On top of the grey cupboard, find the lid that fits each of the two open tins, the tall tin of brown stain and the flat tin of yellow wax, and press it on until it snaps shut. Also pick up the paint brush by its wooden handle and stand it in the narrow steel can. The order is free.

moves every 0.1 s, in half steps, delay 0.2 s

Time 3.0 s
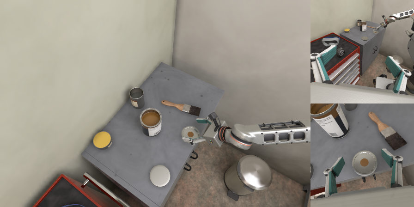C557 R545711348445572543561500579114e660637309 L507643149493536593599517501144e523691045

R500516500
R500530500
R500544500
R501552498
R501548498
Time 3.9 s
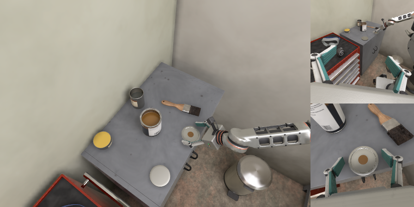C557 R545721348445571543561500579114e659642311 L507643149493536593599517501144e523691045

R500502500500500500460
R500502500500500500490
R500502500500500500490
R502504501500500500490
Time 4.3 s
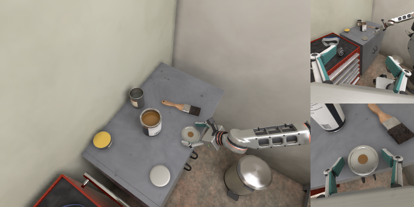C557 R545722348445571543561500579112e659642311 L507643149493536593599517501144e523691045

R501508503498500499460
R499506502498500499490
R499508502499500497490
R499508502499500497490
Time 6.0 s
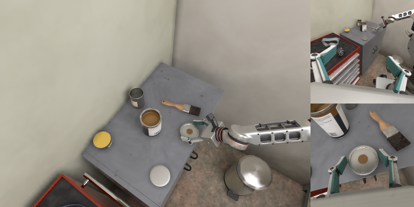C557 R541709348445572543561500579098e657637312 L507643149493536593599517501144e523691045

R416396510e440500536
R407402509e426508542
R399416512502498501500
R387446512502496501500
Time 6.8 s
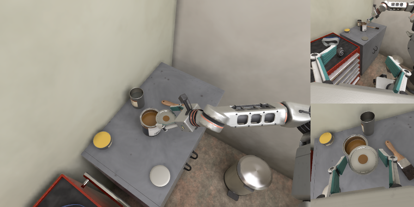C557 R508685352444572541559500581098e630640325 L507643149493536593599517501144e523691045

hold
R496500500499500502500
hold
hold
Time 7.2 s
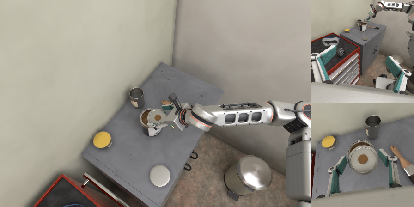C557 R503685353443571541558499581098e624641326 L507643149493536593599517501144e523691045

R500500500
R496502503
R490506506
R478510511
R464516517
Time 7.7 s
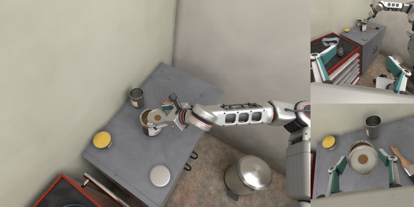C557 R503685353443571541558500581098e624641326 L507643149493536593599517501144e523691045

R458518519
R463516519
R476514512
R487512507
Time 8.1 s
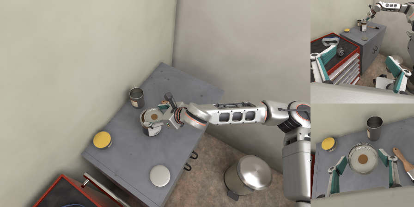C557 R497688356443572540558500581098e618643328 L507643149493536593599517501144e523691045

R496514503
R499514502
R500512500
R500508500
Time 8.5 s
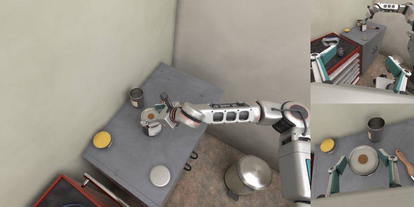C557 R495690357443571541558500581098e617644328 L507643149493536593599517501144e523691045

hold
hold
R500504500500500500513
hold
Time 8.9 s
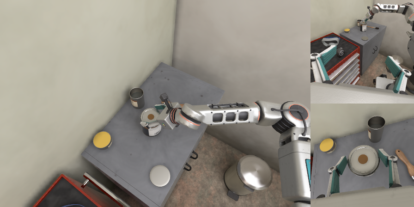C557 R495690357443571541558500581098e617644328 L507643149493536593599517501144e523691045

hold
hold
hold
hold
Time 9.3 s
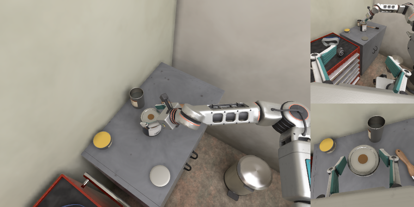C557 R495691357443571541558500581111e617644328 L507643149493536593599517501144e523691045

R500498500
R500486500
R500474500500500500460
R504472497500500500460
R505480498500500500460
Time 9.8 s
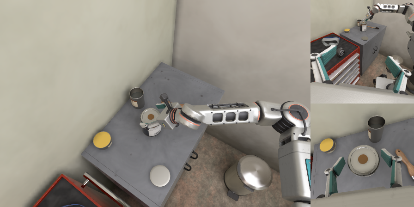C557 R495689357443571541558500581112e617644328 L507643149493536593599517501144e523691045

R505490498500500500460
R503496499500500500460
R501498498500500500475
R500500500
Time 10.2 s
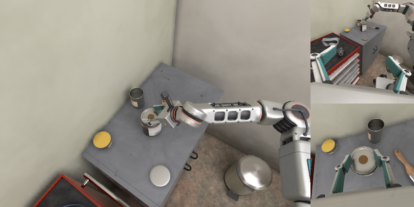C557 R496687357443571541558500581072e617644328 L507643149493536593599517501144e523691045

hold
hold
hold
R500500500
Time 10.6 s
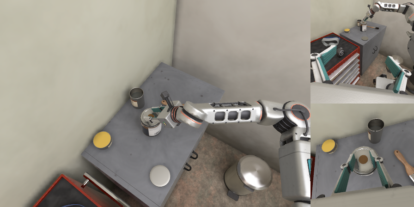C557 R496687357443571541558500581046e617644328 L507643149493536593599517501144e523691045

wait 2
R500510500
R500518500
R500526500
R500528500
R501532498
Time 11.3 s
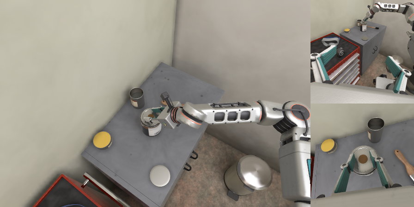C557 R496689357443571541558500581046e617644328 L507643149493536593599517501144e523691045

R501542498
R500552500
R500560500
hold
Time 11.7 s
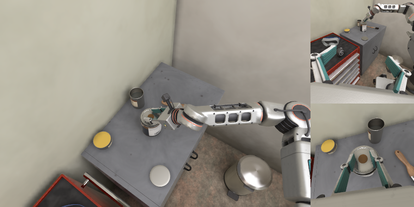C557 R496689356441569542558500581047e618643328 L508643149493536593599517501144e523691045

R502560501
R502560501492500489497
R500560500492500489509
R499558502
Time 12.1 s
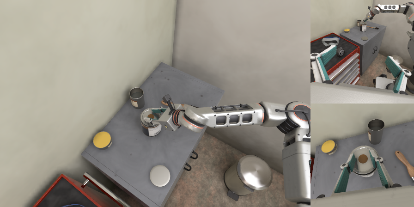C557 R496689356440567543558500581047e619643328 L508643148493535593598517501144e523691045

hold
hold
hold
R499530502
R499506502
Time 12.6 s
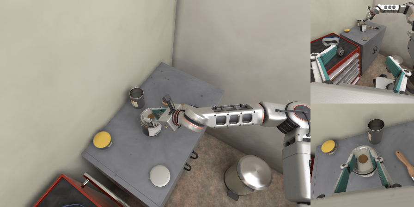C557 R496689356440567543558500581046e619643328 L508643148493535593598517501144e523691045

R500488500494500490497
R503474495495498493509
R507464465498490499500
R512464431500480500521
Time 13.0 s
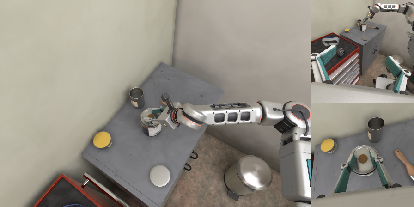C557 R496688356443571541558500582046e618644328 L507643149493536593599517501144e523691045

R515482399500472500500e540494494
R519502383500466500521
R521524375499464502500
R521540375499464502509
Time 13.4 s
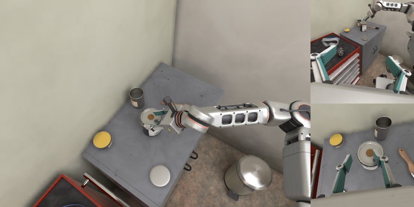C557 R498684342438571533546500589078e623642327 L507643149493536593599517501144e523691045

R520554377499464502500
R519566383499464502508
R519572388499466502500
R520574390499466502509
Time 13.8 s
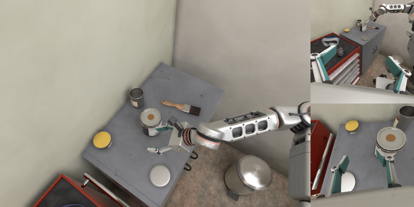C557 R501692322432570520527499596096e629640325 L507643149493536593599517501144e523691045

R521576393500468500500
R519572401500470500500
R514558419498476499503
R511542440497482501500
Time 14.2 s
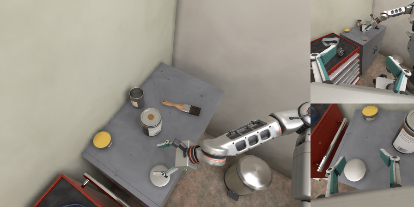C557 R504704305429570507509499600105e630640325 L507643149493536593599517501144e523691045

R505524464
hold
hold
hold
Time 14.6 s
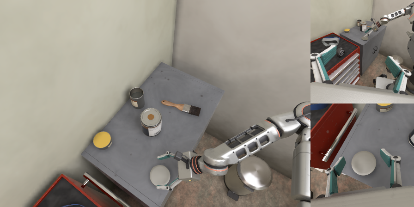C557 R506709297428569501502500600108e629641325 L507643149493536593599517501144e523691045

hold
hold
R500516500
R500530500
R501548498
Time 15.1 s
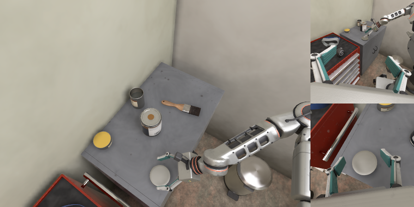C557 R506710297428569501502500600108e628641325 L507643149493536593599517501144e523691045

R500556500
R502550501
R500538500
R501522498
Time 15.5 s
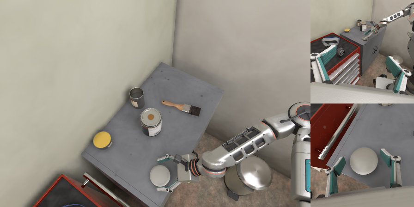C557 R506718297428569501502500600108e626643326 L507643149493536593599517501144e523691045

hold
hold
R500500500501500498460
R500500500501500498460
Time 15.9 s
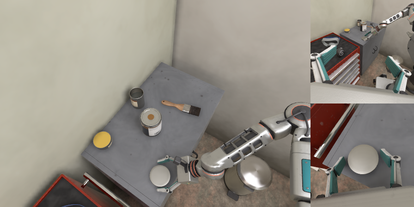C557 R506721297428569501502500600108e625643326 L507643149493536593599517501144e523691045

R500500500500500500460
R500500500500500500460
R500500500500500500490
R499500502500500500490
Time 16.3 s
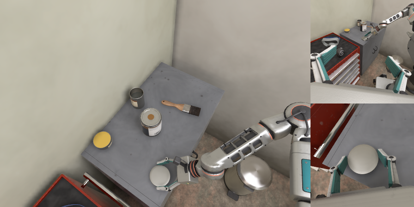C557 R506721297428570501502500600093e625643326 L507643149493536593599517501144e523691045

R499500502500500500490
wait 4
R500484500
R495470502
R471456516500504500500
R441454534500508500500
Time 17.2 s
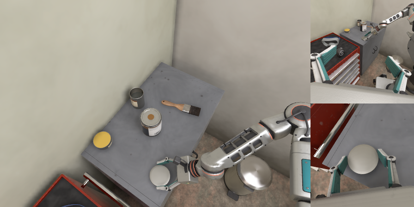C557 R506720297428570501502500600093e625643326 L507643149493536593599517501144e523691045

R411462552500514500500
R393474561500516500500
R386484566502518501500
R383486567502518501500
